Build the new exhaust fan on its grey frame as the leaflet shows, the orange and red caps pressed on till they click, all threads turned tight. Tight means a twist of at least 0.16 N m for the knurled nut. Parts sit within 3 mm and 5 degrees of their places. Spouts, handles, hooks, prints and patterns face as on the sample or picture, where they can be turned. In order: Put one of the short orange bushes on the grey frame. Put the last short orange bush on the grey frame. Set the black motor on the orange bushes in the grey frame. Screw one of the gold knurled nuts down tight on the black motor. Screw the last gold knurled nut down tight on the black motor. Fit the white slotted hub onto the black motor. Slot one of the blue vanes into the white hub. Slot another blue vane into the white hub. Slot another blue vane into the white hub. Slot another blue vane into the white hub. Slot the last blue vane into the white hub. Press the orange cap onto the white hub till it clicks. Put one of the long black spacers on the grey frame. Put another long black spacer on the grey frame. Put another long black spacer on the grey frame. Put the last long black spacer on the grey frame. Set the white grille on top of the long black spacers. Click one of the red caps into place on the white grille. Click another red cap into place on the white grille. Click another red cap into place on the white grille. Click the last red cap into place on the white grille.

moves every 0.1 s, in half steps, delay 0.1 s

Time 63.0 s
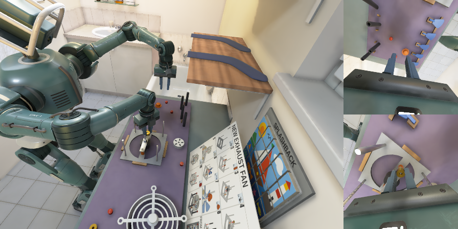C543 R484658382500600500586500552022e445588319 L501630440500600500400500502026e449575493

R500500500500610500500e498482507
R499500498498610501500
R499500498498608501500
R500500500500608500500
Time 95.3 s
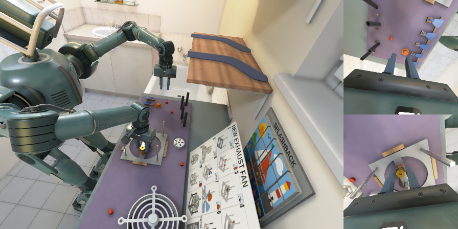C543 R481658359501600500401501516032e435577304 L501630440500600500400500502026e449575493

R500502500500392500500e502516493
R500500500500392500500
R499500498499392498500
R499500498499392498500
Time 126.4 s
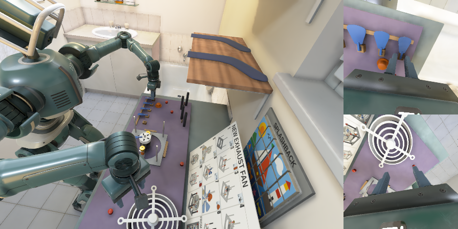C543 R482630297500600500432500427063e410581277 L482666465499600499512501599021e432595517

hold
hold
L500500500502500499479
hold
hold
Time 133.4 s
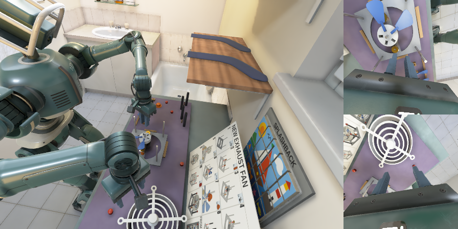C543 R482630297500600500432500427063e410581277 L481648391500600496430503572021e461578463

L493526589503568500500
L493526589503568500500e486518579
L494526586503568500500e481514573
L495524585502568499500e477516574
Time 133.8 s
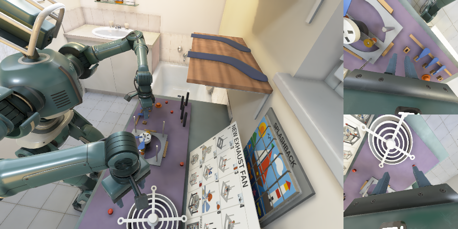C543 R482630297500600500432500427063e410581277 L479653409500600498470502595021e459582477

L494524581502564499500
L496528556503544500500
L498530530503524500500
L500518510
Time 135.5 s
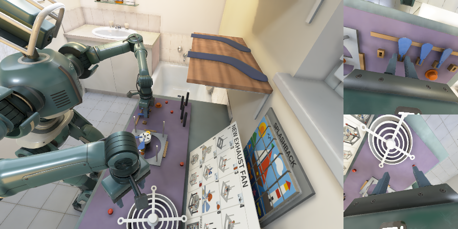C543 R482630297500600500432500427063e410581277 L478667424500600499512501599021e455590491

L500500500
hold
hold
hold
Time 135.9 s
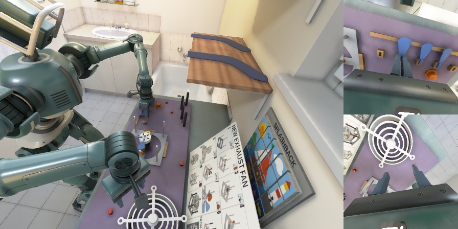C543 R482630297500600500432500427063e410581277 L478667425500600499512501599004e455590491

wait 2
L502484499
L502466499
L501456494500502500500
L501452489502506499500
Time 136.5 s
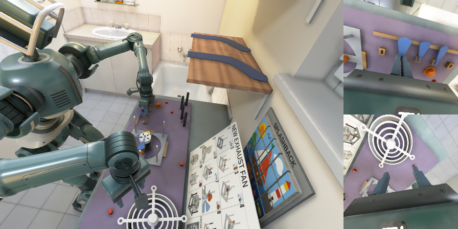C543 R482630297500600500432500427063e410581277 L478662424500600499512501599004e454588492

L502452473500516500500e504472476
L503454455500526503500
L503456432500538503500
L504460414498548501500
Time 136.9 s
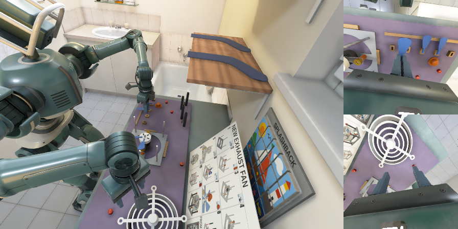C543 R482630297500600500432500427063e410581277 L479650414499600499531501595004e457582483

L506462407498552501500
L506460407500552503500
L505460405500552503500
L504464408498552501500e508490410
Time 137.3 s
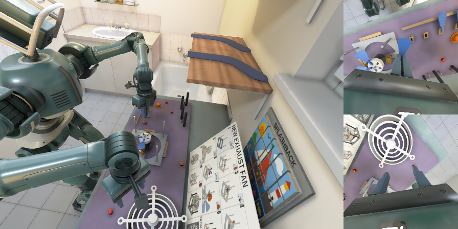C543 R482630297500600500432500427063e410581277 L480641393497600499566503575004e462581464

L505474415498548501500
L505490425498542501500
L502516448500530500500
L502536473500516500500
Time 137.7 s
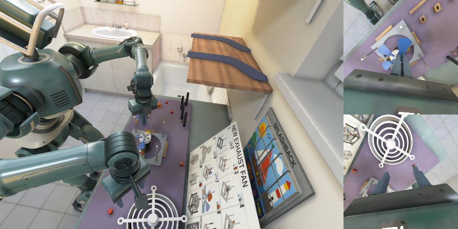C543 R482630297500600500432500427063e410581277 L482638378496600500585504552004e462581450

L501542489
L500536497
L500520500
L501506502
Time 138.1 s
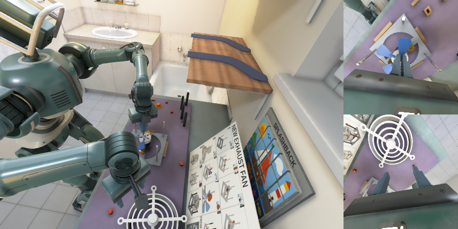C543 R482630297500600500432500427063e410581277 L482646375496600501587504548004e463586446

hold
L500500500
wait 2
L500502500498502501500
L498504501
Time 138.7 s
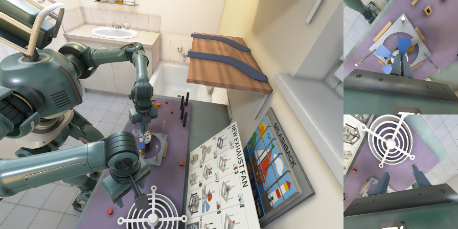C543 R482630297500600500432500427063e410581277 L482647375496600500587504548004e463586446

L498504501
L500506500
L500508500
L500510500
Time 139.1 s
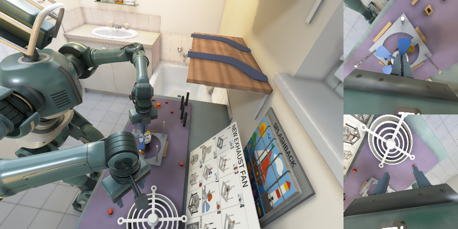C543 R482630297500600500432500427063e410581277 L482648376495600500588504548004e463587446

L500510500
L500510500
L500510500
L499510498
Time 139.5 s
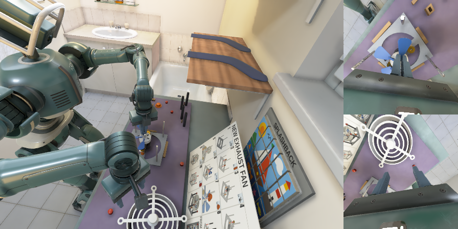C543 R482630297500600500432500427063e410581277 L482650376495600500588504548004e464588446

L499510498498500501510
L500506500498500501508
hold
L500500500
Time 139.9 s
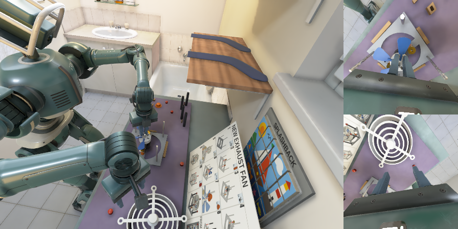C543 R482630297500600500432500427063e410581277 L482652376495600499588505548012e464589446

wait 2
L500482500
L501464507502498499509
L501458530502488499500
L500464558500478500500e495470559
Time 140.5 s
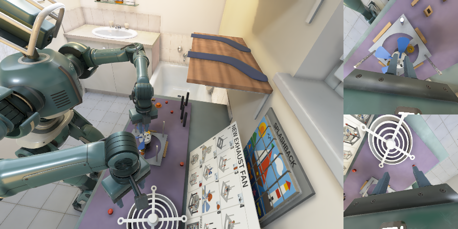C543 R482630297500600500432500427063e410581277 L482647377495600500587504549021e464587447

L501486583499472498500e494478583
L502512594500468497500e491492593
L502522600502464499500
L501522598502464499500
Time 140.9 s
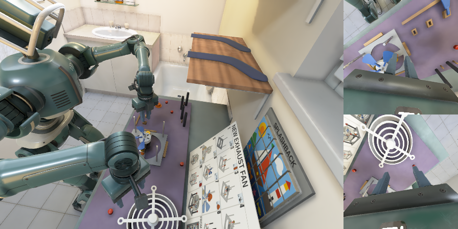C543 R482630297500600500432500427063e410581277 L481646398497600498571504571021e461583469

L502522600502464499500
L502522597502464499500
L502522600502464499500e465506583
L501520598502466499500e460506579
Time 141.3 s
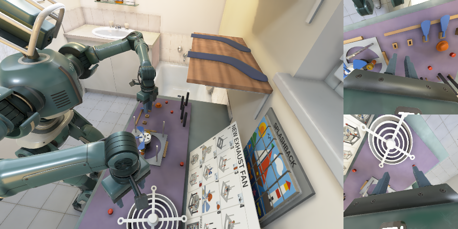C543 R482630297500600500432500427063e410581277 L481651418498600498552503586021e457585484

L502522600502464499500e456514577
L501522598502464499500e452518572
L501520596502466499500e450518567
L502520590502468499500e451518558
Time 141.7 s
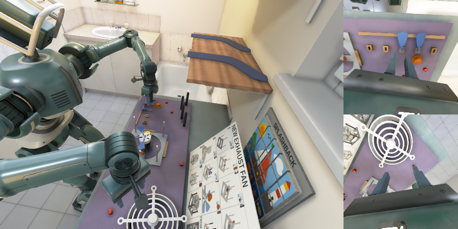C543 R482630297500600500432500427063e410581277 L481655440499600498526502596021e447587502

L501526563503478500500
L502528532501488502500
L501518512
L501506504
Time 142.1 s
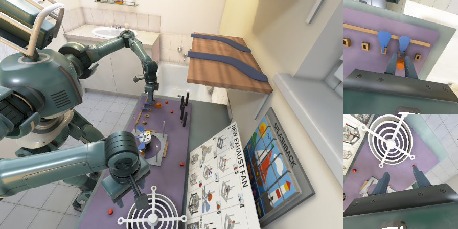C543 R482630297500600500432500427063e410581277 L481661452499600499512501599021e439591511

hold
hold
L499510498
L499522498
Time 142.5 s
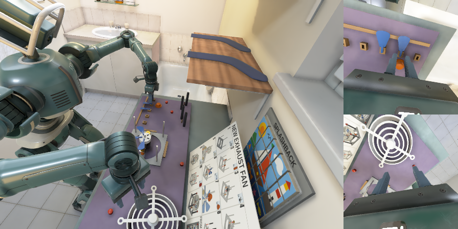C543 R482630297500600500432500427063e410581277 L481662452499600499512501599021e439592511

L499526498
L502524499
L500516500
hold
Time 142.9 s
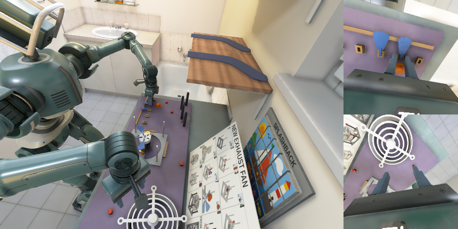C543 R482630297500600500432500427063e410581277 L481667452499600499512501599021e440593511

hold
L500500500500500500479
hold
hold
hold
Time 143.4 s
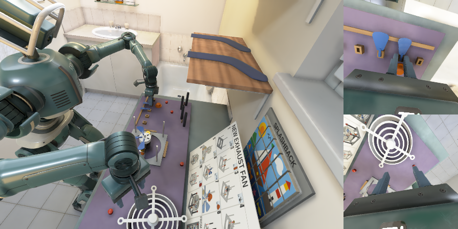C543 R482630297500600500432500427063e410581277 L481667452499600499512501599012e440594511

hold
hold
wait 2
L500482500
L500466497500498500500
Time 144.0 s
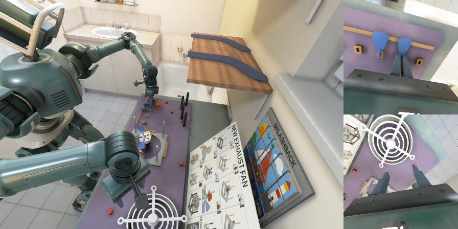C543 R482630297500600500432500427063e410581277 L481667452499600500512501599004e440594511

L502462483500484500500
L503466468500468500500
L503474449500448500500e529476465
L504480434499434498500e536476455
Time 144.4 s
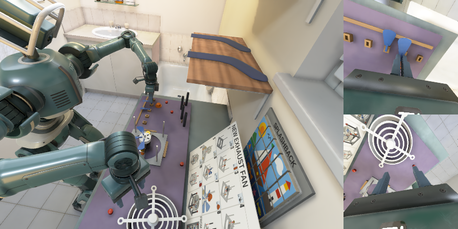C543 R482630297500600500432500427063e410581277 L481660448499600499499501600004e442591509

L505482425499430498500e538476448
L505482425497428500500e535476445
L505482425497426500500
L505482428497426500500
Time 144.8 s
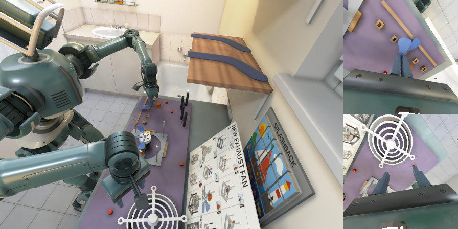C543 R482630297500600500432500427063e410581277 L483655432500600499449501586004e450585497

L505482428497428500500
L505482428498428501500
L506482427499428498500
L506480427499426498500e517474431
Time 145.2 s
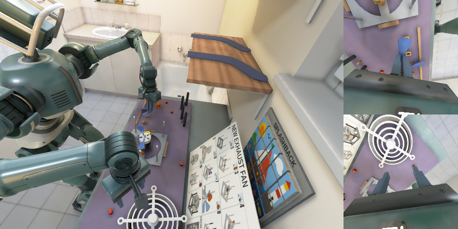C543 R482630297500600500432500427063e410581277 L484651416500600498411501546004e456581484

L506482429499428498500e512472430
L505482428499426498500
L505482428499428498500
L505482428499428498500
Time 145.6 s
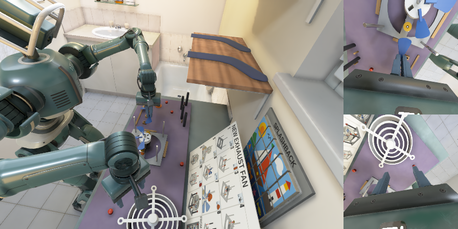C543 R482630297500600500432500427063e410581277 L486646398502600498401502484004e460575464

L505484428499428498500
L505482428499428498500
L506482429499428498500
L506486429500430497500
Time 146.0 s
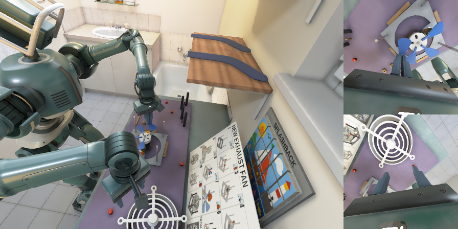C543 R482630297500600500432500427063e410581277 L487642383503600499420502440004e459573451

L505500441500440497500
L503516455499454498500
L502528476499474498500
L501534492
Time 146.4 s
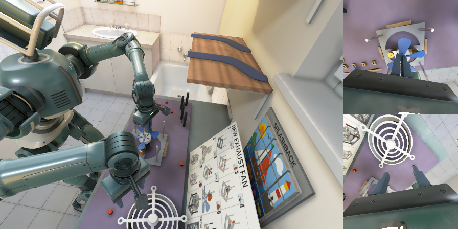C543 R482630297500600500432500427063e410581277 L488642370504600501454503411004e458574437

L500522500
L500508500498500501500
L500500500
L500500500500500500500
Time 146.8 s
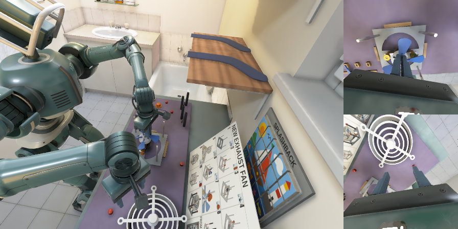C543 R482630297500600500432500427063e410581277 L489647369504600501458503409004e458576435

hold
L500502500
L502504499
L502508499498500501500
L502508499
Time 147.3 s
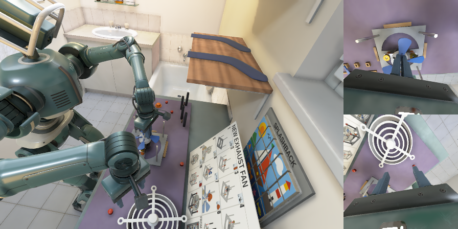C543 R482630297500600500432500427063e410581277 L489647369504600501458503409004e458577435

L500508500
L500510500
L500510500e498498494
L500508500
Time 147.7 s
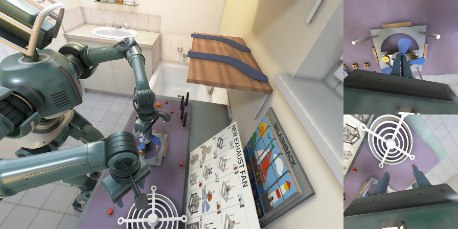C543 R482630297500600500432500427063e410581277 L489650369504600500458502409004e459578435

L500508500
L500510500500500500510
L500506500500500500508
hold
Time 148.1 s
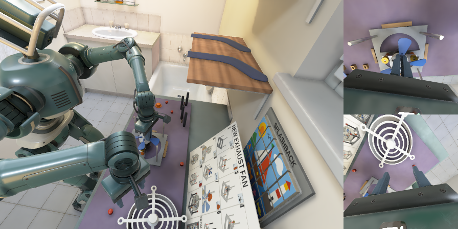C543 R482630297500600500432500427063e410581277 L489651369504600500458502409012e459578435

hold
hold
hold
L500480500
L500460503500506500509
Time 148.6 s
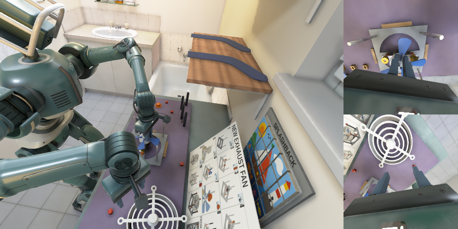C543 R482630297500600500432500427063e410581277 L489651369504600500458502409012e459578435

L499456521500526500500
L495464539501546502500
L496484554501560502500
L494506558501570502500
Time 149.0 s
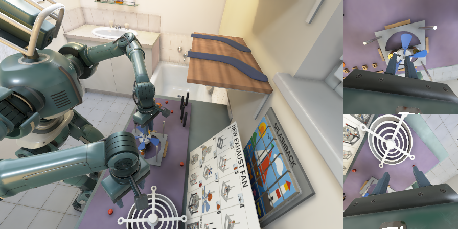C543 R482630297500600500432500427063e410581277 L488642375504600500437502422021e459574444

L492514562501574502500
L492516562501574502500
L494516561501572502500
L494514561501572502500e500510561
